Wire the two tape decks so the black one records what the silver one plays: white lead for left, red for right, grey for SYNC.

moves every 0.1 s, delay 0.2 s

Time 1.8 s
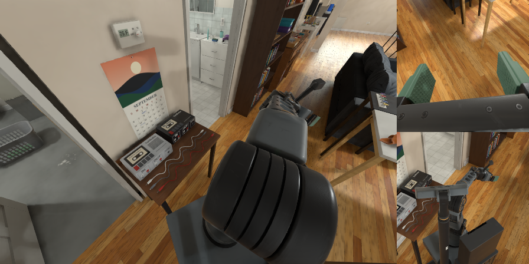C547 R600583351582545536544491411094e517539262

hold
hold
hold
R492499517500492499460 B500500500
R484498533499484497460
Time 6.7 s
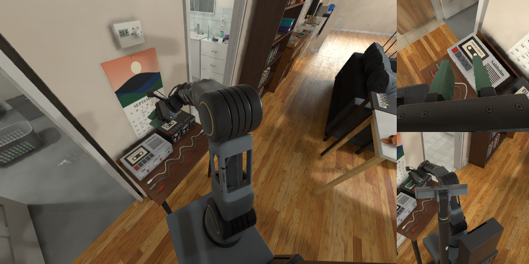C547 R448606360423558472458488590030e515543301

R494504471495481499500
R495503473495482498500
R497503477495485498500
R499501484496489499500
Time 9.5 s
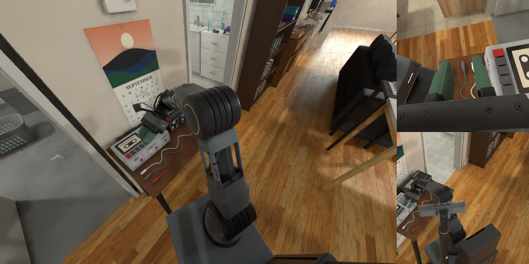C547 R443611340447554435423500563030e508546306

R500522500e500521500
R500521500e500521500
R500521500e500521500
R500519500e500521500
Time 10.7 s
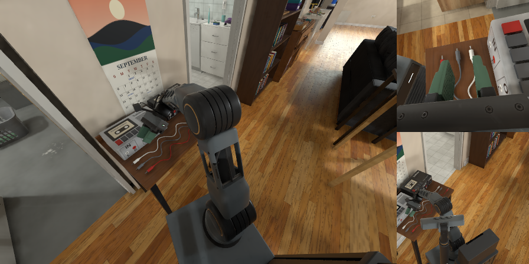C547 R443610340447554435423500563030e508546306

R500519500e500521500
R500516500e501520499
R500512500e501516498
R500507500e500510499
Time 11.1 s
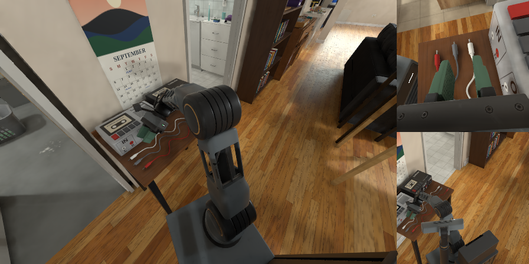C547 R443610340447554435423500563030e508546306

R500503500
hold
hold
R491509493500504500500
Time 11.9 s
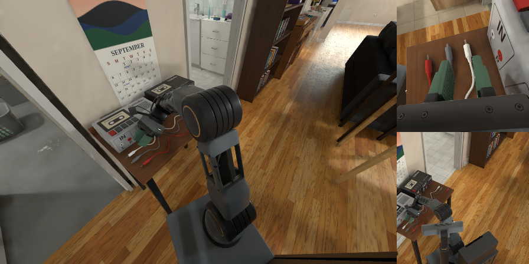C547 R438613336443554439427500568030e507545304

R488511488
R494511493
R497510497500501500500
R499508499
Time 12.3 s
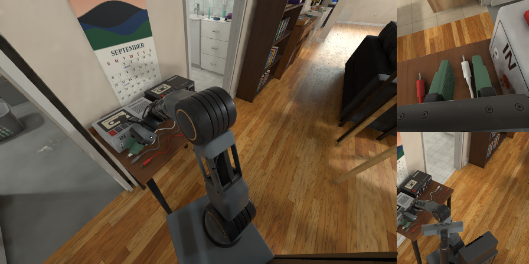C547 R431617330442555439427500569030e504545302

R500506500
hold
hold
R500503500500500500470
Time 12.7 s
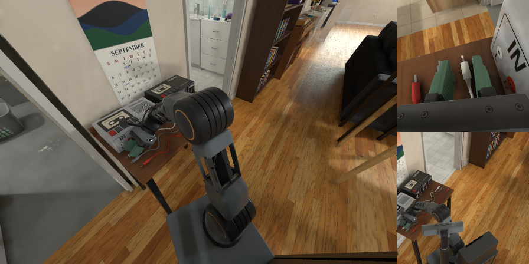C547 R430619329442554439428500569030e503546303

hold
hold
hold
hold
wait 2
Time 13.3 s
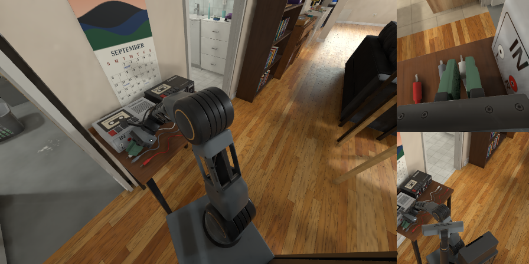C547 R430619329442554439428500569011e503546303

R499503501
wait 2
R499489501503503502500
R500478501505506505500
R502476501505511506500
R504486503502516504500
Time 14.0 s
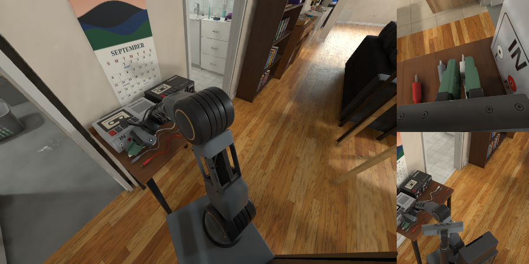C547 R431618329441554441429499570010e505545302

R505491504500518504500
R506492505500519504500
R507493505500519503500
R508494505500519503500
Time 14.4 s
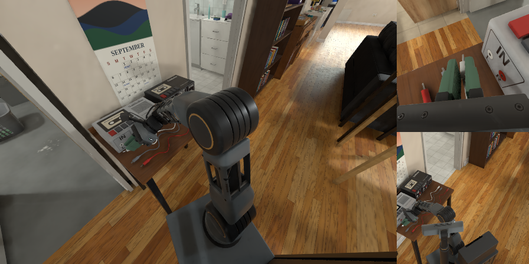C547 R432610330426552457445491583010e512541293

R509495505500519503500
R510495505500519502500
R510495506500518502500
R510496507499518502500
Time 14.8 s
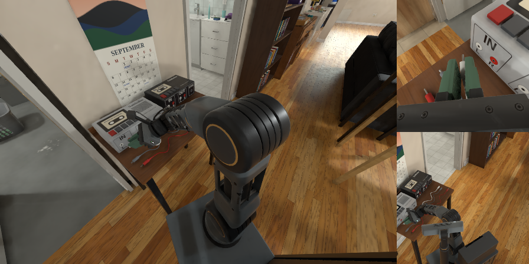C547 R435608333415548480471489595010e519538284

R510497507499519502500
R510497507499519502500
R511497508498519501500
R512498508497519501500
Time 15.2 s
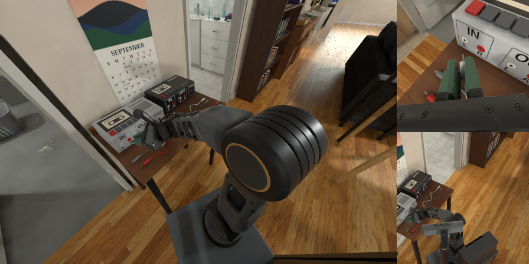C547 R439606335411545504498489599010e525537275

R512499509497519501500
R511500510496518501500
R510502510495518501500
R510503511494518500500
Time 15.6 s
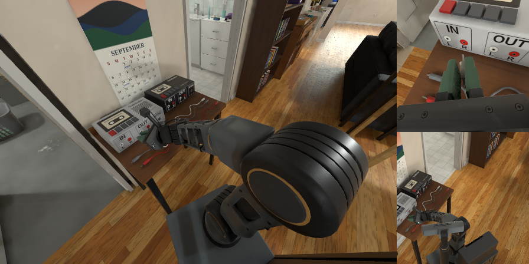C547 R444605339414544527526493596010e531538268

R508504513493518499500
R504507513493516499500
R497513512493511497500
R491517511493506496500
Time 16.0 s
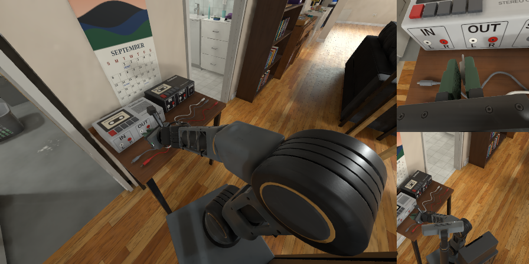C547 R448606344424547544551501586010e533538266

R490513509496503497500
R493505506498502499500
R496500503
hold
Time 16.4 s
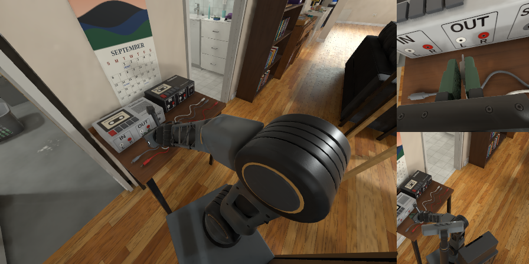C547 R446612348431554548561506579010e528537272

hold
hold
R495499504500499500500
R490497507500499501500
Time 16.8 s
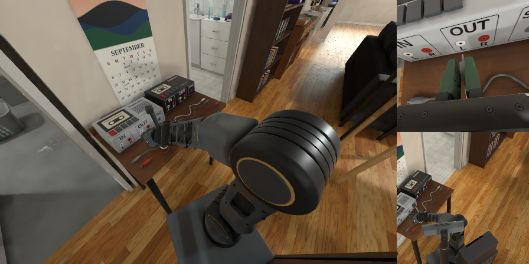C547 R445612349432554549561506579010e527537273

R489498508
R492499506
R495500504
hold
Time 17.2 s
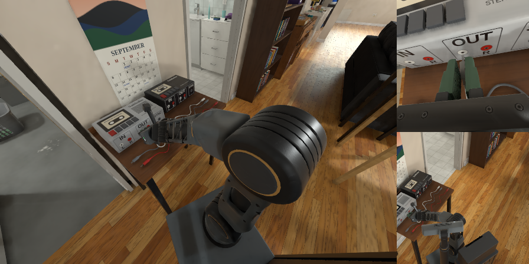C547 R441611352431554548560507579010e525537276

hold
R497499503
R494499506
R492499507
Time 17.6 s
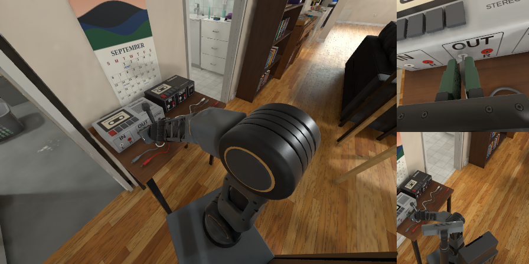C547 R440611352431554548561507579010e524537277

R492499507
R492499506
hold
hold
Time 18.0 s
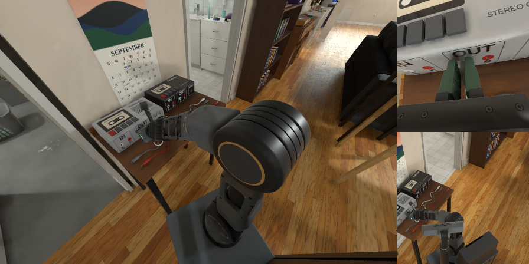C547 R438611354431555548561507579011e522538279

R499499501
R502499499
hold
hold
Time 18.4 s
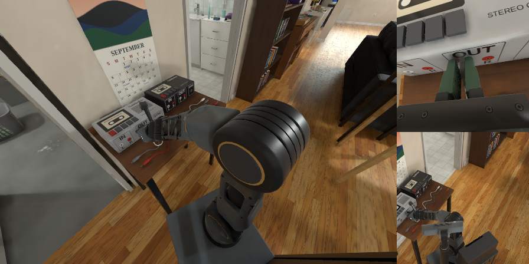C547 R438611354431554548561507579010e522538279

R500500500
hold
hold
hold
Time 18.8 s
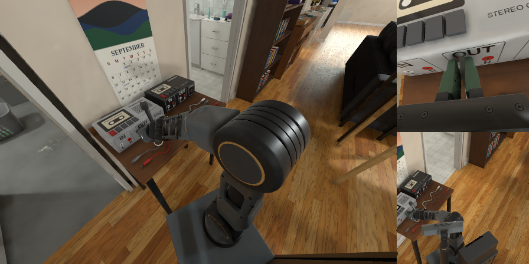C547 R438611354431554548561507579010e522538279

R500500500500500500520
hold
hold
hold
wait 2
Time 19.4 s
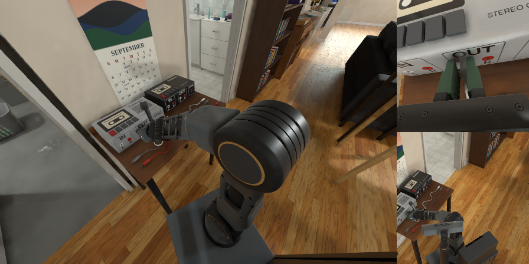C547 R438611354431554548561507579018e522537279

hold
hold
R508486496501503501500
R515473494502506502500
R522475504501511501500
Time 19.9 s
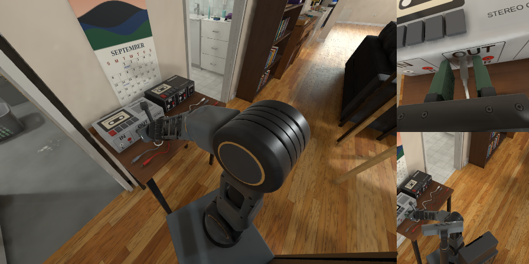C547 R438611354431554548561507579030e522537279

R524487519499514499500
R519494520499512499500
R512497513499508499500
R508498509500506499500
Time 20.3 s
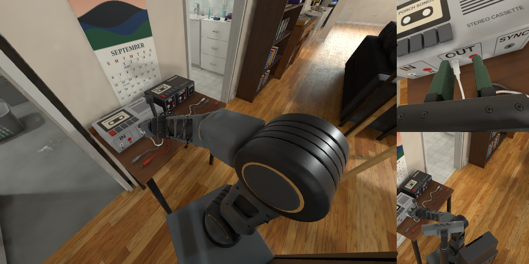C547 R446603356438552558571507570030e529538271

R507499509500505499500
R506500508499504499500
R506500507499504499500
R507499507499505499500
